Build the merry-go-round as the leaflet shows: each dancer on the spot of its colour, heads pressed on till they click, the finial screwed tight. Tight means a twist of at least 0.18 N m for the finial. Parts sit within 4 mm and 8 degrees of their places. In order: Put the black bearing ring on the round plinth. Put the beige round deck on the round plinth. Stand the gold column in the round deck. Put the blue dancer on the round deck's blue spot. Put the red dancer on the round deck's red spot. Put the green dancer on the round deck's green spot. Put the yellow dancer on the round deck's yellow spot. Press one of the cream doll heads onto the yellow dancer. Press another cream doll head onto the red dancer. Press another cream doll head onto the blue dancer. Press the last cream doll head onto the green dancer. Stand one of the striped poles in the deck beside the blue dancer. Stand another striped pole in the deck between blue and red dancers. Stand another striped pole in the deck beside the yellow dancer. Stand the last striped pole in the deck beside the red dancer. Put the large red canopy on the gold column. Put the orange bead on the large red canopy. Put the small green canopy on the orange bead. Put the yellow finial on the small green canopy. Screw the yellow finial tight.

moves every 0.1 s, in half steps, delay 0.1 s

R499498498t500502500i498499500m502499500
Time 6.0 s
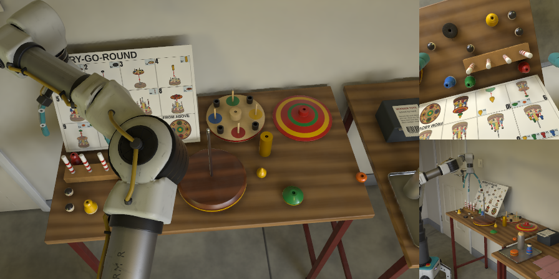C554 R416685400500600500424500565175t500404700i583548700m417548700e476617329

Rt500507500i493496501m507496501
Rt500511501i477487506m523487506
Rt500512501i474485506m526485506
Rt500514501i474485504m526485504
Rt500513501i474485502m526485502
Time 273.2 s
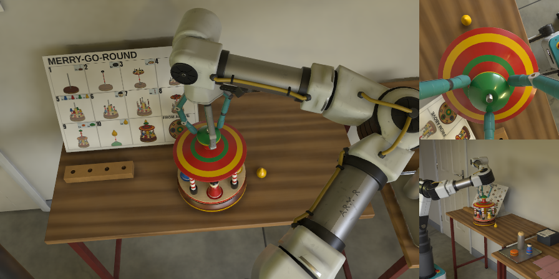C554 R494685390502600498427500432059t500464698i531518699m469518699e572625349

R499478498t500496501m496502501
R500460500500502500500i502501501e497482495
R506448510500506500500
R519448523500510500500
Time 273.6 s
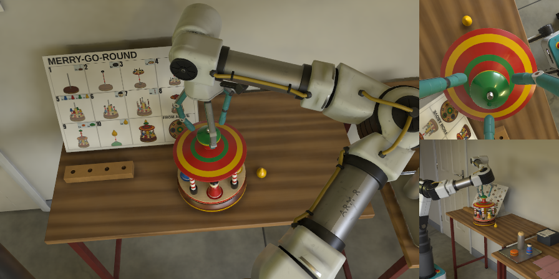C554 R494682390502600498426500432070t500459699i536521699m464521700e572624349

R542466545500514500500
R568490561501520502500
R592524561501524502500
R608552549503528501500e556546465
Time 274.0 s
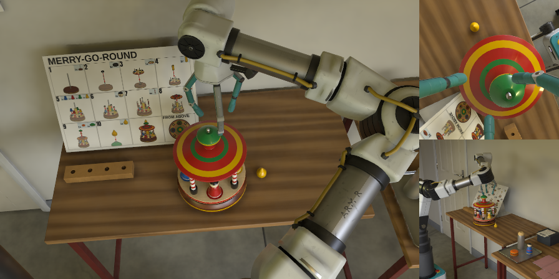C554 R501678398501600498421499439070t500459699i536521700m464521700e573623347

R611576521503528501500e570554450
R610592496504528500500e576558440
R599606474503528501500
R587616463502530499500
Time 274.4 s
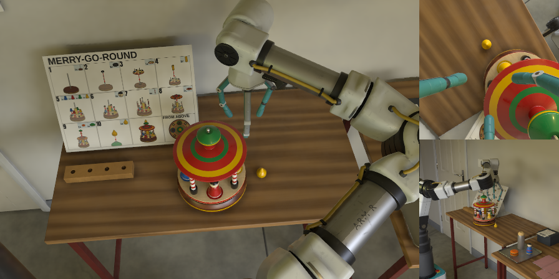C554 R518690401500600499413500451070t500459699i536521700m464521700e582630341

R566628462502528499500
R544636468502526499500
R524640478502518499500
R510638487e517538482
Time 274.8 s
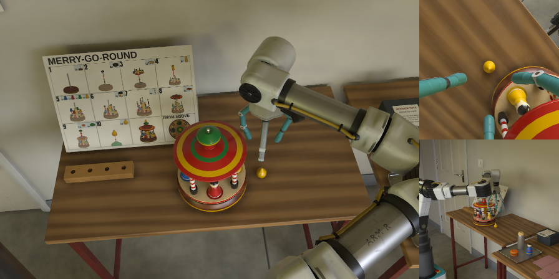C554 R529710396500600499406500465070t500459699i536521700m464521700e592641331

R503616493
R500588496
R498552497
hold
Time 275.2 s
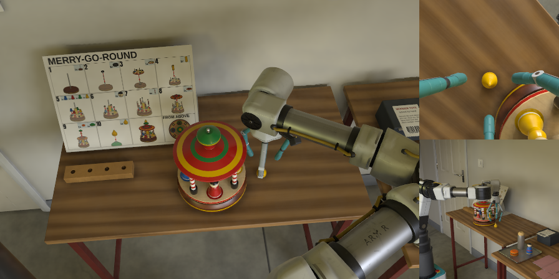C554 R530728395500600499405500468070t500459699i536521700m464521700e593646330

hold
hold
hold
hold
R500510496t500506500i495497500m505497500
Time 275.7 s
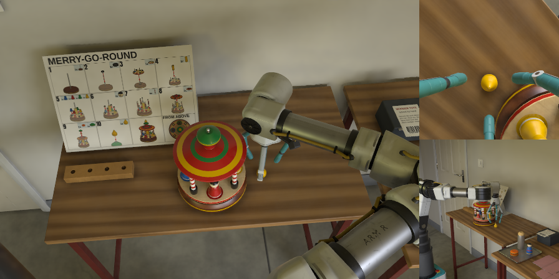C554 R530730395500600500405500468070t500459699i536521700m464521700e593647330

R500526496t500511500i490494500m510494500
R500542496t500501500i498499500m502499500
R499552498t500506499i492495498m508496498
R497546499t500503500i497498500m503499500
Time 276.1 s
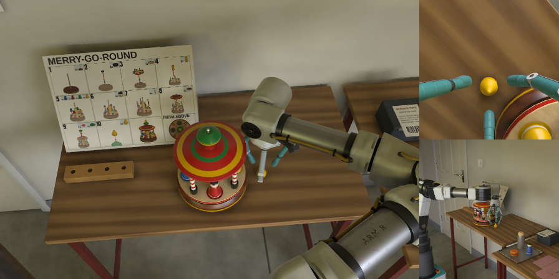C554 R530735395500600500405500468057t500465699i530517700m470517700e593648330

R497536499t500505500i496498500m504498500
R499520498i498499500m502498500
Rt500507499i491494498m509494498
Rt500502500i497498500m502498500
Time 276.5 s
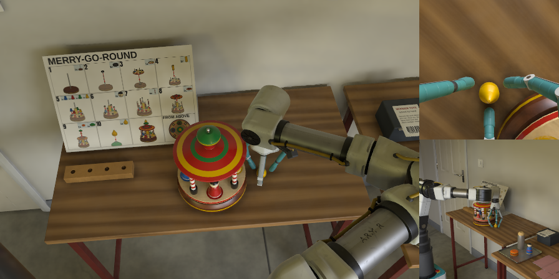C554 R530741395500600500405500468044t500471699i524514699m476514699e593650331

Rt500499501i503502501m497502501
Rt500497501
hold
Rt500504500i497498500m503499500
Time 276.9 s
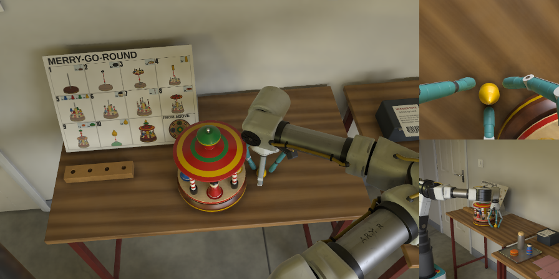C554 R530741395500600500405500468044t500472700i525514700m476514699e593650331

Rt500509500i492495500m508495500
Rt500512500i489494500m510494500
Rt500504499i496498499m504498499
Rt500508497i491495497m509495497
